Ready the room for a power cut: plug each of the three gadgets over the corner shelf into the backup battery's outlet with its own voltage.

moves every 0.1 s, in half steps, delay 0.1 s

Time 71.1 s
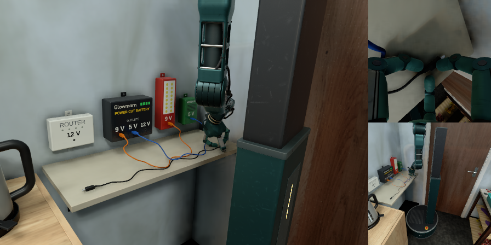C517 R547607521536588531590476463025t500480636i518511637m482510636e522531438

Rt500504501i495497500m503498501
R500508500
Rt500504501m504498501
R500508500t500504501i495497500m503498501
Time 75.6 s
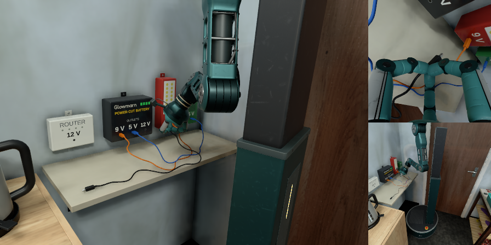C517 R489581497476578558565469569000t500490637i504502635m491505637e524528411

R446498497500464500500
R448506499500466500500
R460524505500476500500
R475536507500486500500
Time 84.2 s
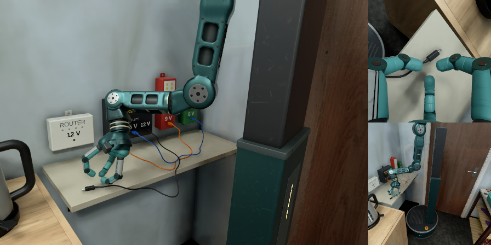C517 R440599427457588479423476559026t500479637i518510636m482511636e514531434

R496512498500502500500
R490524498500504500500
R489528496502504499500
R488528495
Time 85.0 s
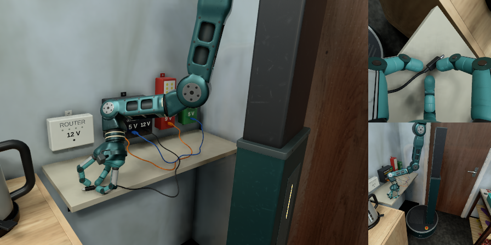C517 R437607425457588480424476560025t500480636i518510636m482510635e509530435

hold
hold
R500508500t500504501i496498500m503498501
hold
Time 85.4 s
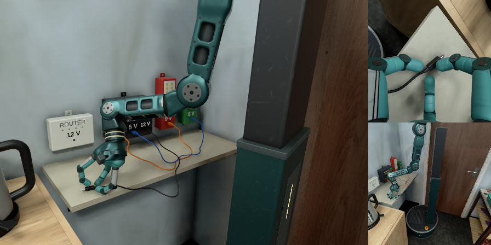C517 R437607425457588480424476560024t500480636i518510636m482510636e509530435

Rt500504501i496498500m503498501
R500510497t500504501i496497500m503498501
Ri496498500m504498500
Rt500503500
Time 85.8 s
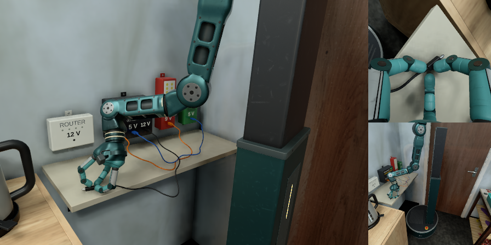C517 R437607426457588481424476560014t500486636i514508636m486508636e509530435

R502508499t500503498i495497497m504498497
Rt500509493i487492490m511494491
Rt500514489i481489484m517490485
Ri484491488m515492487
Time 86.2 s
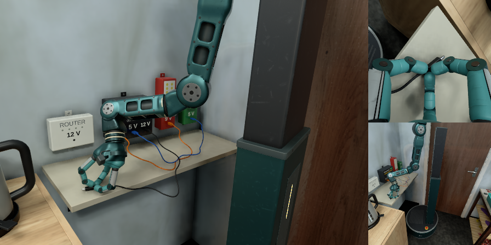C517 R437607425457588480424476560004t500488635i507504631m491505633e509530435

Rt500512492i490494493m514492489
Rt500510494i492495496m512493492
Rt500511493i491495495m513492491
R502502499t500516488i485492488m519489484
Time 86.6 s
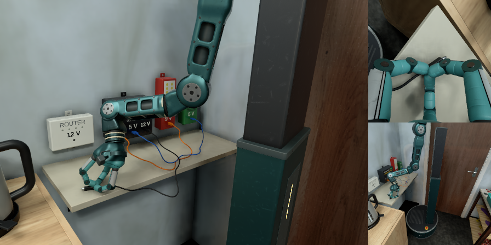C517 R437607425457588481424476560001t500490635i505503631m491505634e509530435

R500500500t500517486i484491486m520488482
R500490500
R502480499t500518486i483490485m521488481
R503470500t500515488i487492488m518490485
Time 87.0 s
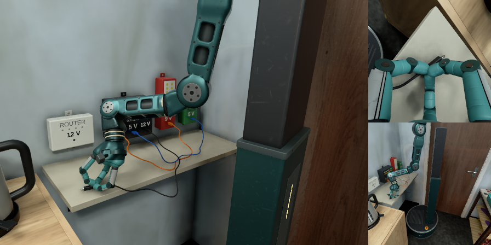C517 R437606425457588480424476560000t500490636i504502633m491505634e510530435

R502468499t500513490i489494490m516491488
R500478500t500514489i488493489
Rt500514490
Rm517490486
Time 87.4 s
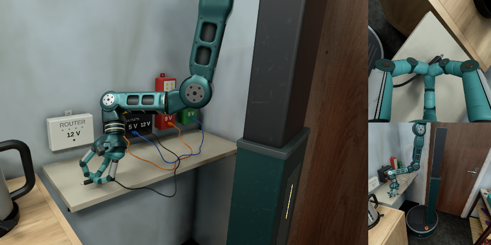C517 R437600425457588480424476560000t500490637i504502634m491505636e511530434

hold
hold
Rt500514489
hold
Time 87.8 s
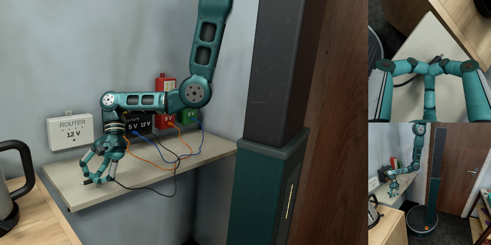C517 R437601425457588480424476560000t500490637i504502634m491505636e511530434

hold
hold
hold
hold
hold
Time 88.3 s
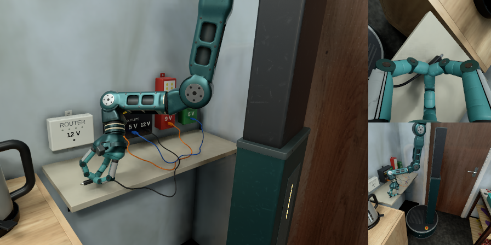C517 R437601425457588480424476560000t500491637i504502634m491505636e511530434

hold
hold
hold
R503474497501504502500
R505450496501508502500
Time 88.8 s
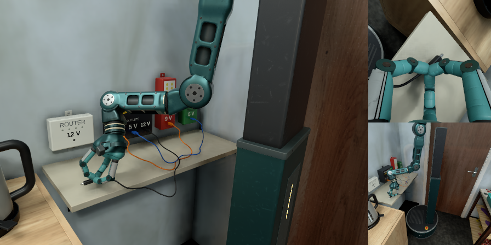C517 R437601425457588480424476560000t500491637i504502634m491505636e511530434

R498448504500518503500
R488460517501528504500t500516488i485491486m519489483
R483476527501534504500t500515488i486492486
R480484529499536506500t500514489i487492488m517490485
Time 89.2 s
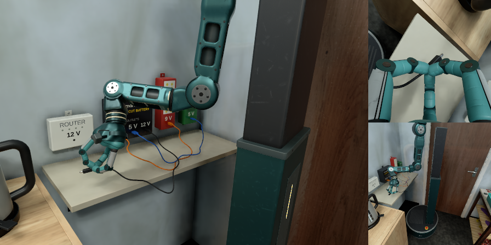C517 R436591427453587487433474570000t500491637i504503634m491505636e516531433

R478488531501536507500
R480488529502536506500
R480488529502536506500m518490485
R480488529501536507500
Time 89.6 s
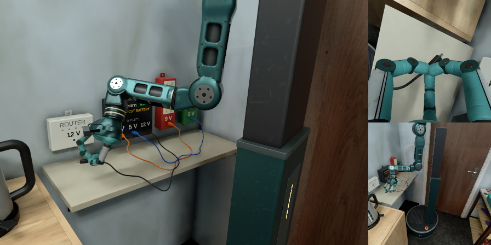C517 R432588434448585501455472585000t500491637i504503635m491505636e518531433

R480488532501536507500
R478488531501534504500
R478488531501536504500
R477488529502536506500
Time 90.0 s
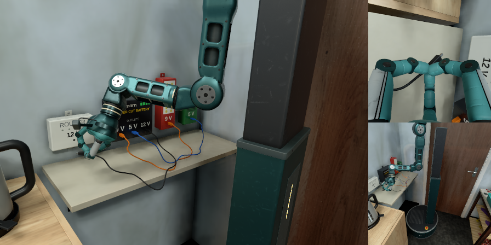C517 R427585441447583516480470593000t500491637i504503635m491505637e519531433

R479490528502536506500
R479490528501534507500
R478488531501534507500
R478488533502536506500
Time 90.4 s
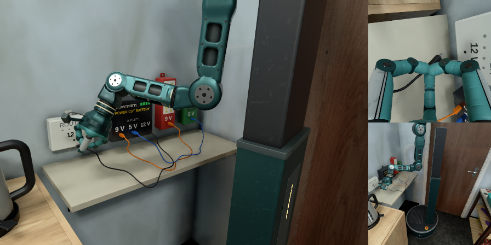C517 R423583447450581531507469595000t500491637i504503635m491505637e518531433

R478494533501536504500
R477502532501532504500
R479520528501522504500
R485536520501512502500
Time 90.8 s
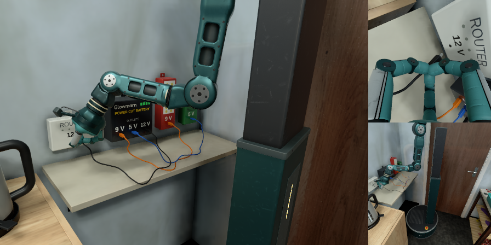C517 R418581455456579544533469589000t500491637i504503635m491505637e514531434

R493526511
Ri486492487
R500500500
hold
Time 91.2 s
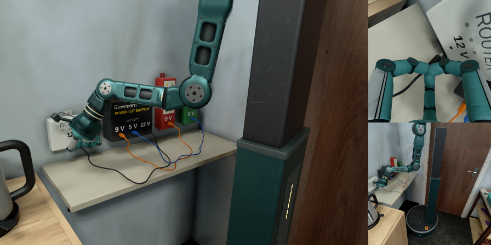C517 R416586458458578546538468587000t500491637i505503635m491505637e511530434

Rt500515489
hold
hold
hold
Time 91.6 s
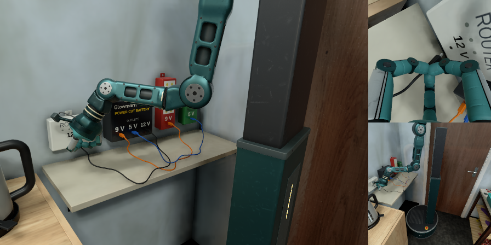C517 R416586458458578546538468587000t500491637i505503635m491505637e511530434

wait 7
R494498508500502503500
R488496517501504504500
R487498519
R487498516501502502500
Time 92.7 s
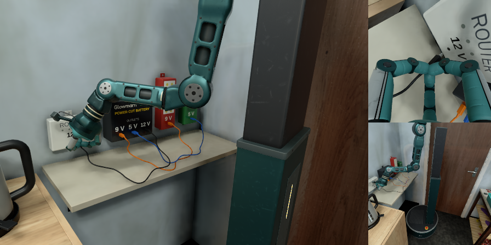C517 R415586459458578547539469587000t500491638i505503635m491505637e510530435

R490500510
R494500508
R497500505
R498500504
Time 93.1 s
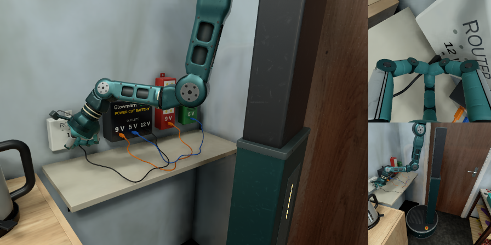C517 R412586462458577548540469586000t500491638i505503635m491505637e508530435

R498502504t500515488
R497502505
Rt500516487i485491485m519489482
R495500504t500517485i483490482m521488479
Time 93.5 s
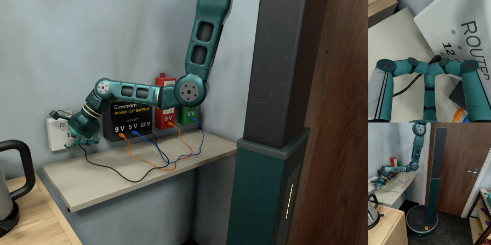C517 R412586463458577548540469586000t500491638i505503635m491505637e508530436

Rt500519484i481489480m523487477
Rt500520483i480488478m524486475
hold
hold
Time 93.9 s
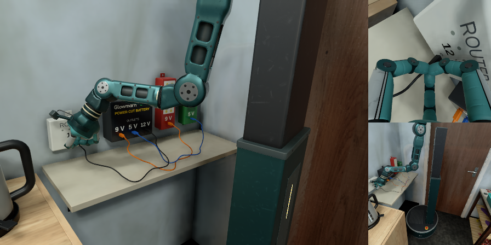C517 R412586463458577548540469586000t500491637i505503635m491505637e508530436

R492500509
R487500513
R484500515
R481500521
R478500523
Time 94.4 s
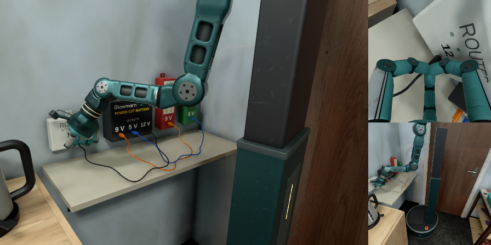C517 R412586463458577548540469586000t500491637i505503635m491505637e506530436

R479500522
R481500524
hold
R484500521501502502500
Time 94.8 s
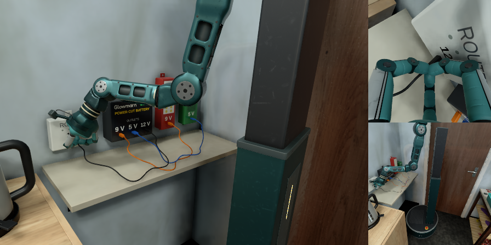C517 R411586464458578547540469586000t500491637i505503635m491505637e505529437

R487500516
R492500512
R495500507
R498500501
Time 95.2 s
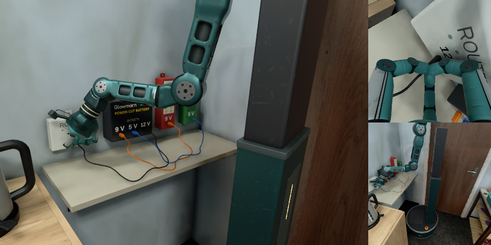C517 R411586464458577548540469586000t500491637i505503635m491505637e506530436

R502500499
hold
R503500500
Rt500518485i482489481m522487478
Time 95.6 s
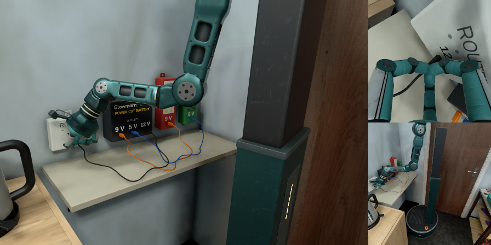C517 R411586464458577548541469586000t500491638i505503635m491505637e506530436

Rt500515488i485491486m519489483
R502500499i486492486m518490483
Rt500507493i493496492m511494489
Rt500493497i508504498m496502496
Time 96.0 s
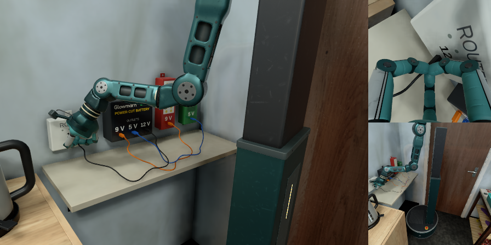C517 R411586464458577548541469586000t500491638i505503635m491505637e507530436

Rt500483500i518510501m486508499
Rt500481500i519511502m484509500
hold
Rt500495500i508505502m494503501
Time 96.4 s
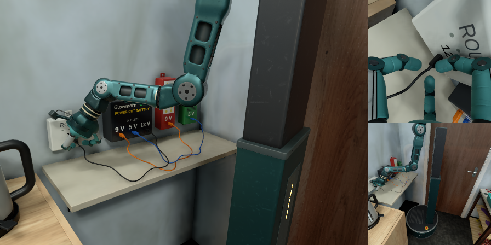C517 R412586463458577548541469586031t500474637i518510635m479512636e507530436

R497498503i507504502
Ri507504502
Rt500501500i507504503
Ri507504503
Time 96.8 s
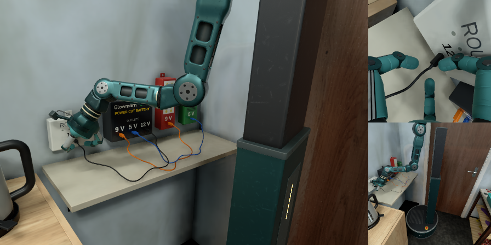C517 R412586463458577548541469586037t500472637i521512635m476514636e507530436

Ri507504503
R495496504i508504503
R502486499
R510476490i508504503
R525466477
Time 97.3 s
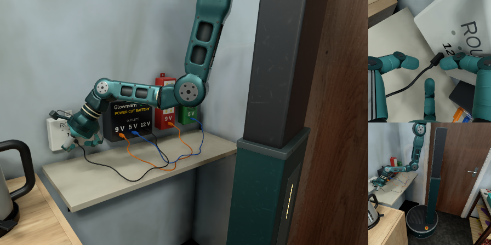C517 R412585462458577548541469586039t500473637i524514636m476514636e508530435

R543460465i499500500
R558462457i496498499
R564468458i495497498
R556476467
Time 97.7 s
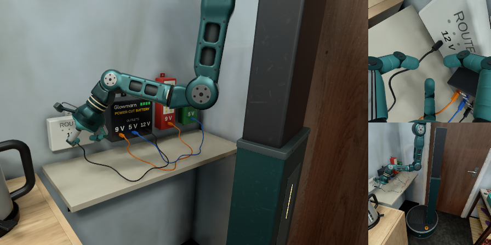C517 R421577456458577548541469586042t500473637i528516638m476514636e517531433

R541482477
R520490489
R505498496
hold
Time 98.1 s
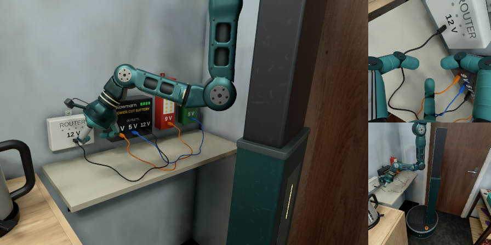C517 R430573450458577548541469586039t500473637i525514637m476514636e527531432

hold
hold
hold
hold
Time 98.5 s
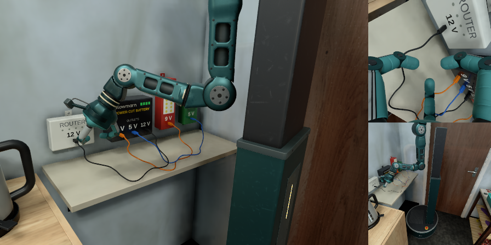C517 R430573450458577548541469586039t500473637i524514637m476514636e527531432

R500500500
hold
hold
hold
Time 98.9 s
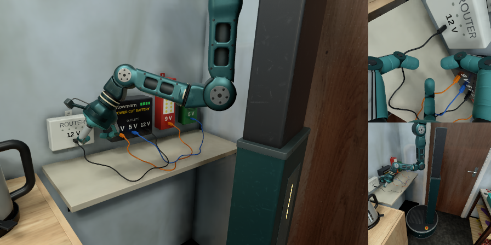C517 R430573450458577548541469586039t500473637i524514637m476514636e527531432

hold
hold
hold
hold
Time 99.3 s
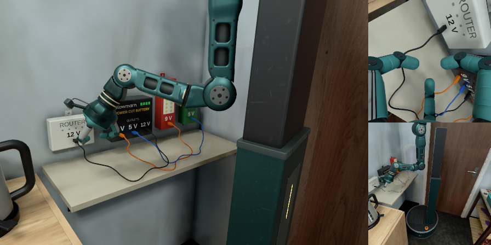C517 R430573450458577548541469586039t500473637i524514637m476514636e527531432

done
